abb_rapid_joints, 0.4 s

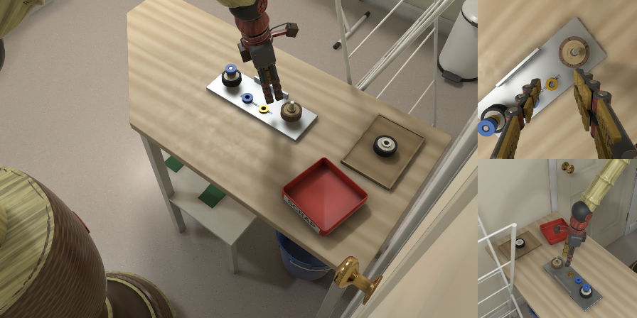R joints 3 52 0 87 -11 30 -142, 763 -64 116, 18 -11 -98, -53 -85 0, 50. Torso joints 263. Camera 185 -571 926, 37 42 -83, 71 -70 -3
MoveAbsJ [3.0,51.8,-0.1,87.4,-10.9,30.3,-142.2], vmax, fine, tool0;
g_MoveTo 49.9;
Set_torso [262.6];

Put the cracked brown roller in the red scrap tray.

MoveAbsJ [2.0,45.2,8.5,92.6,-51.5,16.3,-102.4], vmax, fine, tool0;
g_MoveTo 65.3;
